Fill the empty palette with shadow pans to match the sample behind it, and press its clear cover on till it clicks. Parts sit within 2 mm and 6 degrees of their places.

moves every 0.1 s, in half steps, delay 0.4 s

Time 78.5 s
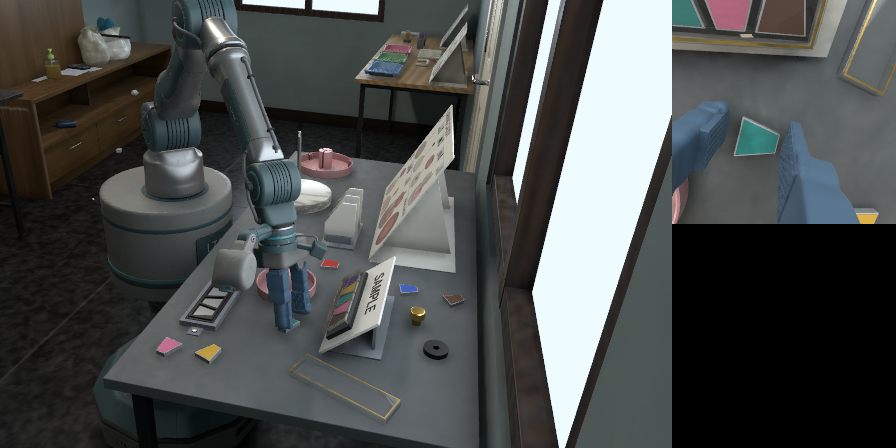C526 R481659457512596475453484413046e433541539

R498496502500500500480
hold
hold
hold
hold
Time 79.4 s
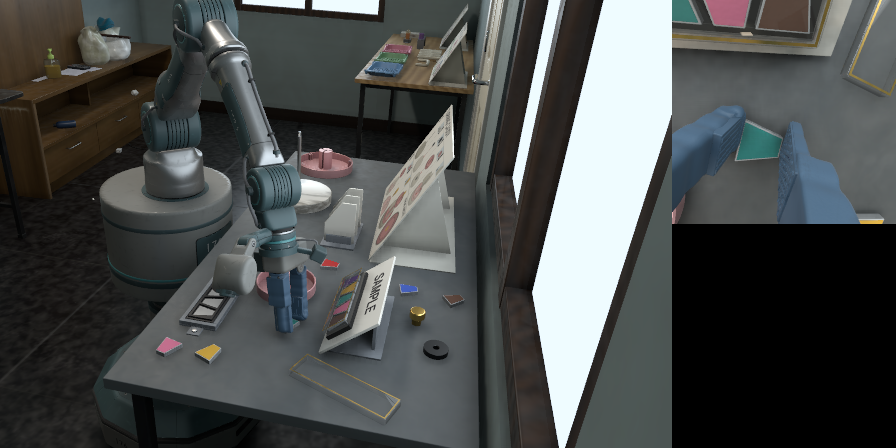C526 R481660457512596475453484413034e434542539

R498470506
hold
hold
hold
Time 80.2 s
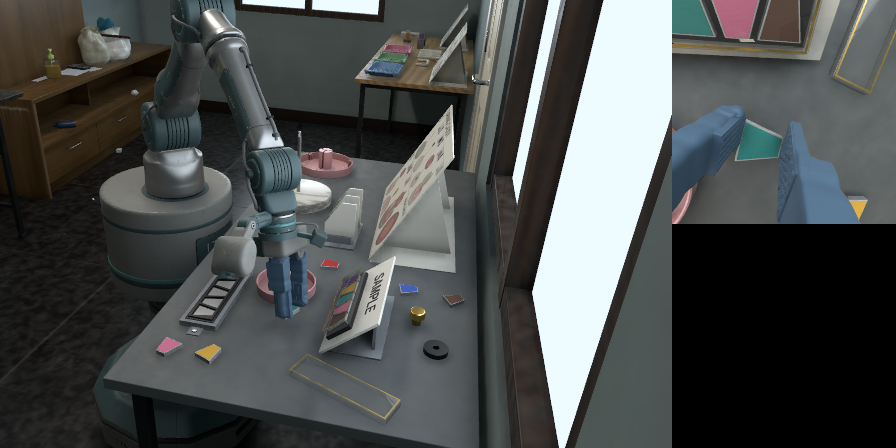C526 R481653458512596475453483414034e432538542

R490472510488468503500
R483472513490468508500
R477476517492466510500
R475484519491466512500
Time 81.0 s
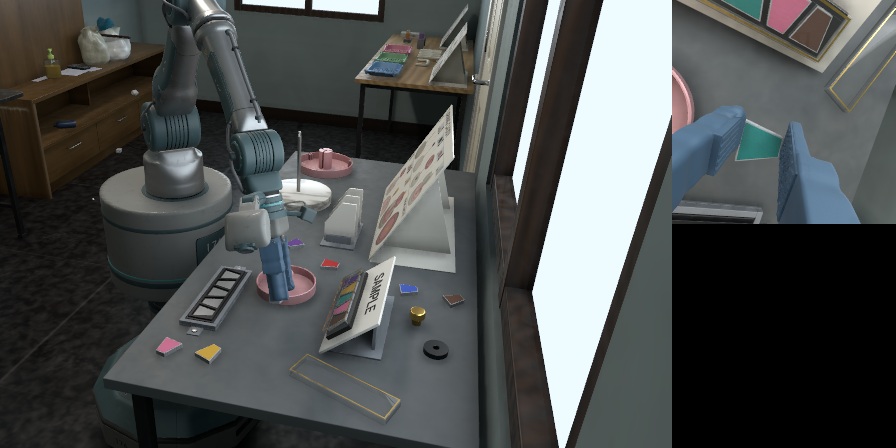C526 R477645460520592467489469406034e426531549

R471492523493466514500
R471492523495466514500
R471492521495468512500
R471494521495468512500
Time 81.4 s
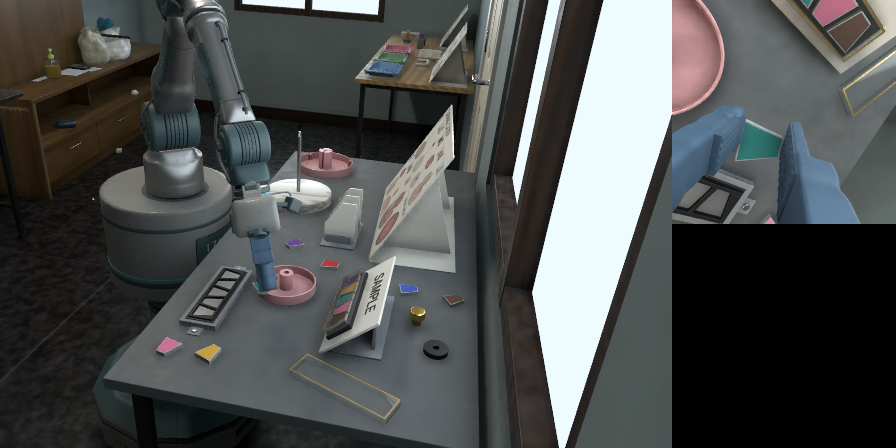C526 R471643465520593468519464409034e422526554

R471496523495466512500
R471496523497466514500
R471498523499466512500
R471498521501466512500
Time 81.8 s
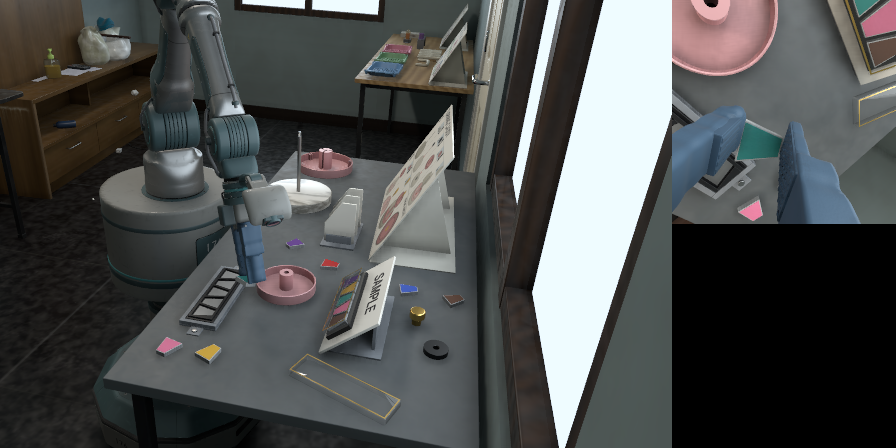C526 R465642469519593468545463419034e418524557

R471498521504466510500
R471500523508468508500
R469504523512468507500
R471506523516468505500
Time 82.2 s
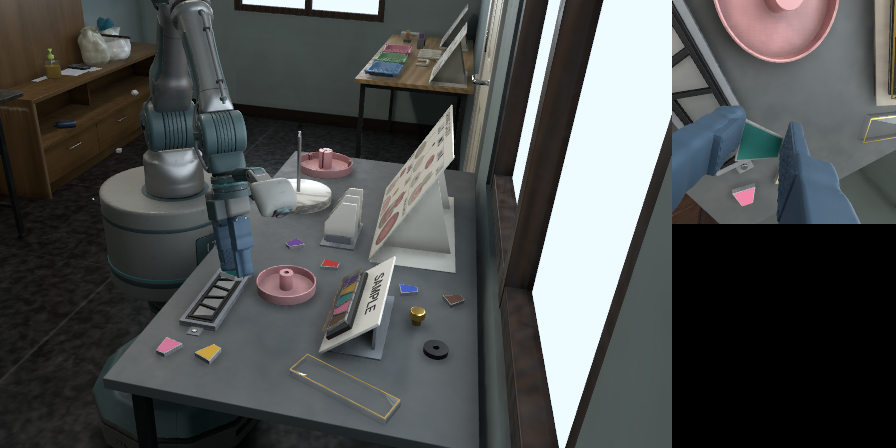C526 R459642473518594471568467434034e415522560

R475512523520470503500
R481518523522472501500
R489520520524474497500
R495520518524474495500
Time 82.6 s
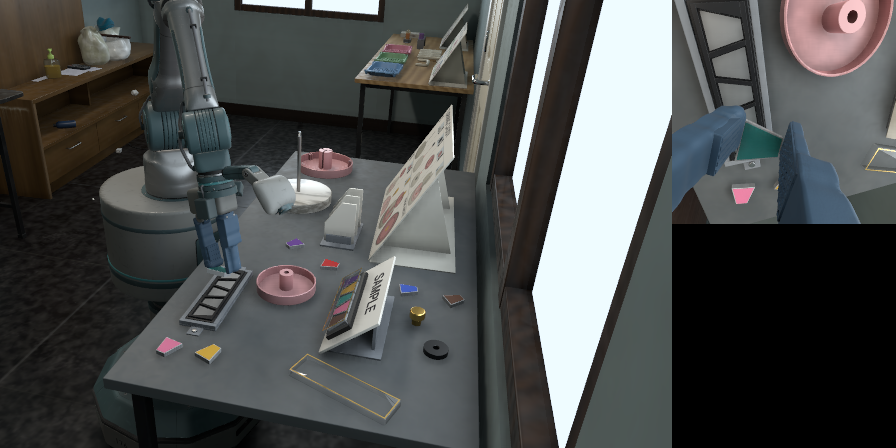C526 R452643478518597482584475452034e413522558

R499516514526476495500
R501510512524482495500
R502504506516490497500
hold
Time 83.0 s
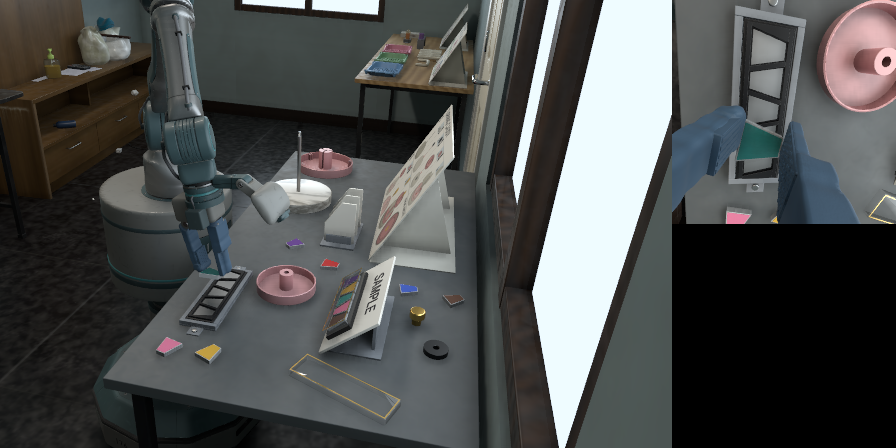C526 R449647482520598502593481467034e413526550

hold
hold
hold
R504512508498500504500
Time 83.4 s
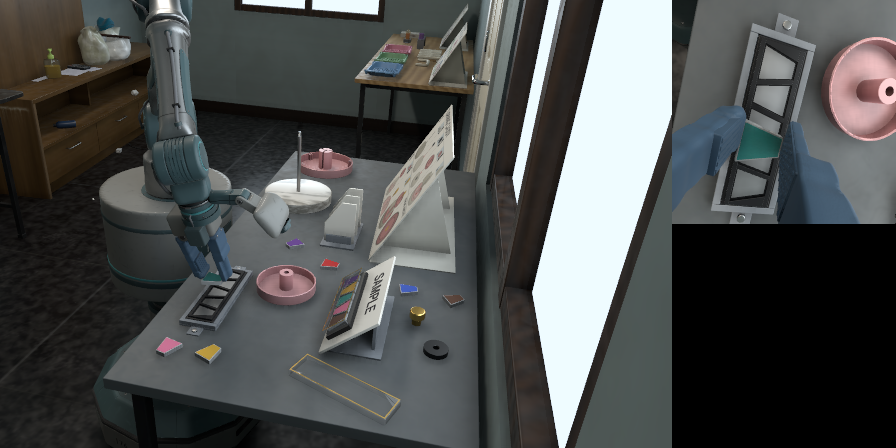C526 R450649483522596518595483475034e413530544

R505526514498498506500
R505528512500500508500
R502518504500500508500
R500512502500500506500
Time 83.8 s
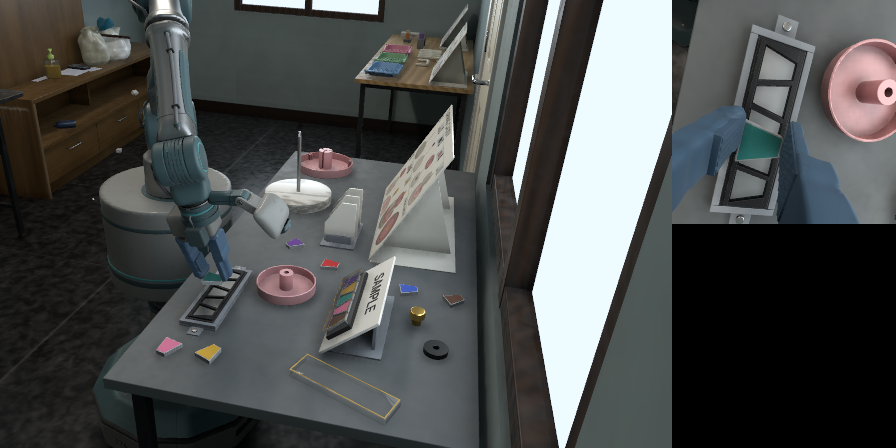C526 R449650483522596518595483475034e414530544

R500508502
hold
R502500502500500496500
R502500502498500490500
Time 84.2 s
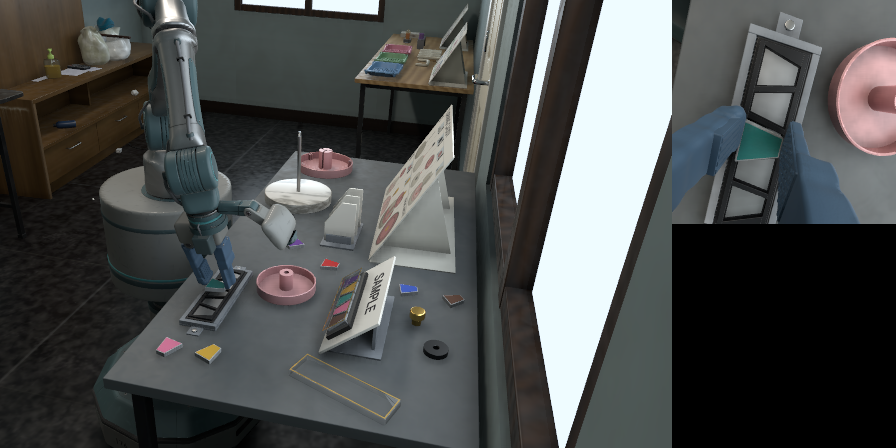C526 R451655485517597518596488476034e416532543

R500500502497500486512
R498498502496500490500
hold
hold
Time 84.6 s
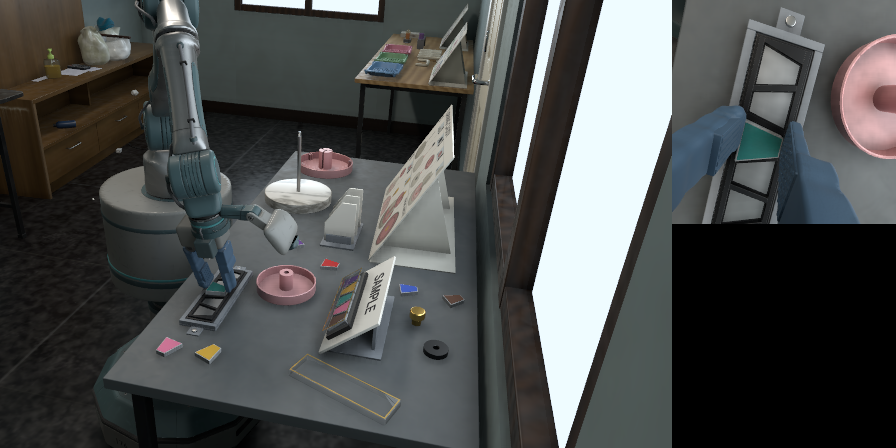C526 R451657485517597518596487476034e416533542

hold
R502496502
hold
hold
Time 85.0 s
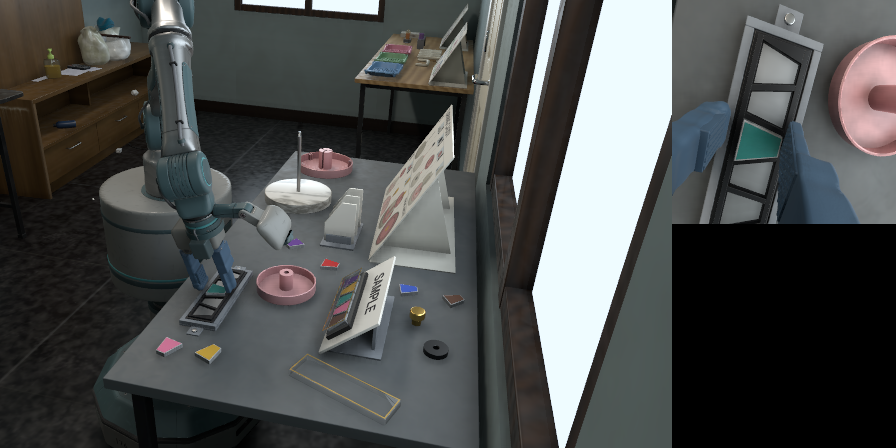C526 R451657485523596516595481476046e415532542

hold
R500488502
R504478502
R510464502494508500500
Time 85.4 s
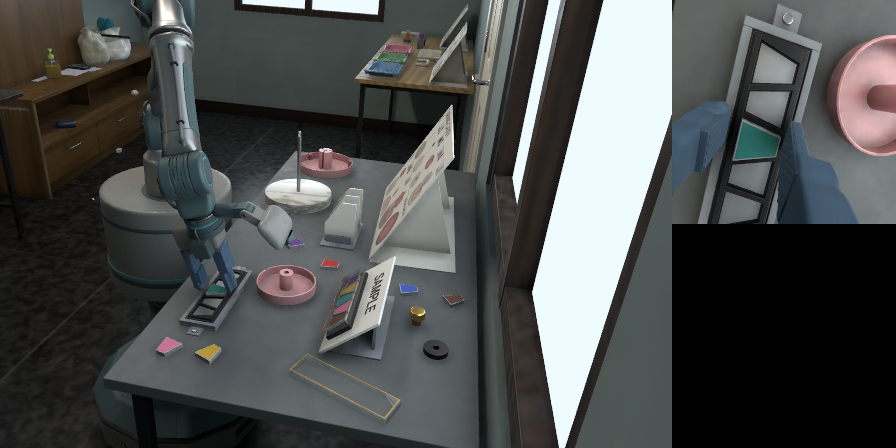C526 R451657485523596516595482476046e415532542

R518456505490518500500
R535446514488526499500
R557442521490528502500
R577442526490530500500
R589446526490530498500
